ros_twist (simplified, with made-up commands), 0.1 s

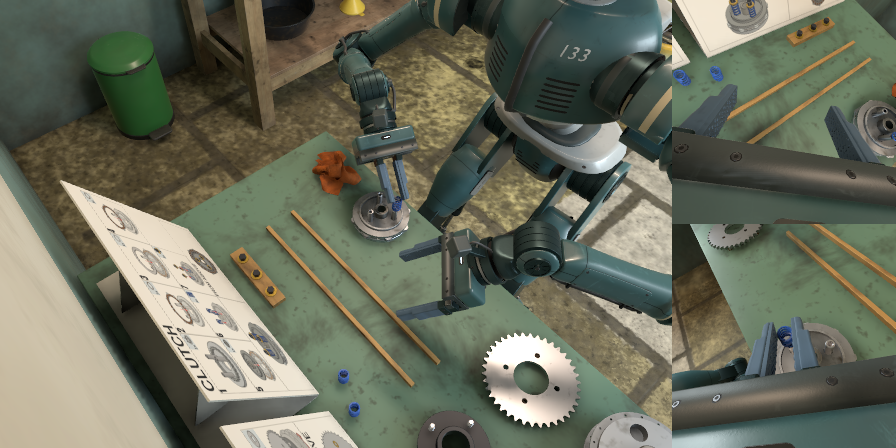R 384 -41 86, 33 77 -54, 92 -39 0, 17. L 522 121 127, 55 -57 -61, -72 -69 0, 97. Base. Camera 886 377 889, -38 -45 -81, -77 64 0

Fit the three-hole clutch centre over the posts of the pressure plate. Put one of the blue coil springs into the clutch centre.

right_twist: {linear: {x: 0.007, y: -0.003, z: -0.041}, angular: {x: -0.12, y: 0.05, z: 0.01}}
right_gripper: {position: 0.000}
left_twist: {linear: {x: 0.000, y: 0.000, z: 0.000}, angular: {x: 0.00, y: 0.00, z: 0.00}}
left_gripper: {position: 0.097}
cmd_vel: {linear: {x: 0.000, y: 0.000}, angular: {z: 0.00}}
